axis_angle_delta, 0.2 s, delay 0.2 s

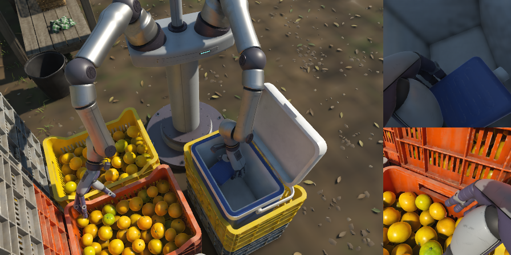R 578 -510 517, 46 18 -87, 35 -94 -1, 106, tips 16 -12 136, 28 114 137, 5 116 138, -18 116 134. L 527 57 414, -31 -21 -93, -83 -42 37, 87, tips 17 1 137, 27 -103 139, 5 -104 138, -16 -103 134. Camera 1134 -257 1626, -58 15 -80, 29 96 -3

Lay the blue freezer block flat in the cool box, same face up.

right thumb: 0.0 0.0 0.0; index: 0.0 0.0 0.0; middle: 0.0 0.1 0.0; ring: 0.0 0.0 0.0
left position: 0.0 0.0 -6.9; rotation: 0.12 -0.98 0.13 0.4; gripper: 7.2; thumb: 0.0 -3.6 -0.1; index: -0.1 1.8 0.1; middle: 0.0 1.1 -0.1; ring: 0.0 0.7 0.0
